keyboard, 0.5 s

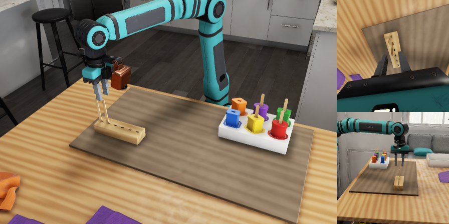R -256 605 949, 0 100 0, 44 0 90, 30. Camera 1652, -2 59 81, 100 4 0

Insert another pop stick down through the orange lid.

> d1 f19 s1
